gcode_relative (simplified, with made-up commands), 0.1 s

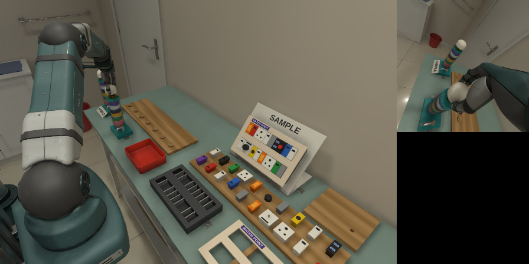R 416 642 243, -4 3 -100, 56 83 0, 46, tips 14 15 124, 23 76 125, 6 76 125. Base. Camera 71 -412 718, 52 63 -58, 76 -65 -1

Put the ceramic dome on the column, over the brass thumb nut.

G91 G1 X0.0 Y0.0 Z-2.5 A0.0 B0.0 C0.0 S30.9
